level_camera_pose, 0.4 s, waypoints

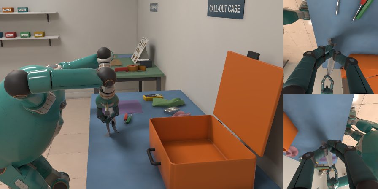R -146 450 1230, -7 87 49, -99 0 -14, 0, tips 0 -4 144, 12 -1 146, -12 4 147. L -186 450 1551, 7 90 -43, 99 0 15, 0, tips 0 3 146, 12 -4 146, -12 -4 147. Base. Camera 1419, 0 27 96, 100 1 0
R464613557493587549401500486000t500500500i500500500m500500500 L454613638507590457599500515000t500500500i500500500m500500500 B500500500

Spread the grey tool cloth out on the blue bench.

R470619558494589546401500486000t500522486i500481489m500480489 L461620638506592461599499515000t500473482i500520489m500522488
